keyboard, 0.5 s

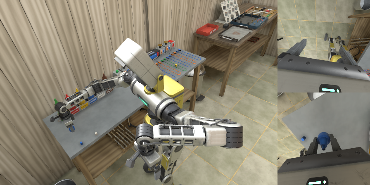R -570 1011 834, 0 100 0, -54 0 84, 39. L -27 734 387, 0 100 0, -55 0 84, 110. Base. Camera 1095, -6 65 76, 100 9 0

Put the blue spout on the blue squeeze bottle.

R> d38 r41 w97 q20 x8
